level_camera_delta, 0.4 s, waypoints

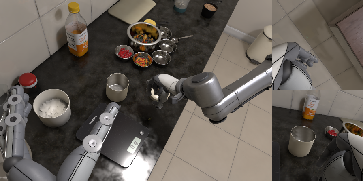R 142 627 406, -24 97 -8, -40 -3 91, 11, tips 16 31 122, 18 69 123, 7 47 80, -11 44 71. L -58 245 141, 7 -3 100, 100 -5 -7, 104, tips 9 10 133, 25 -112 135, 7 -113 135, -11 -113 131. Camera 726, 11 81 57, 99 -14 0

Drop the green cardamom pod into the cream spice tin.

R504504486503497492499t500501500i500501500m500500500r500500501 L500500501500500500500
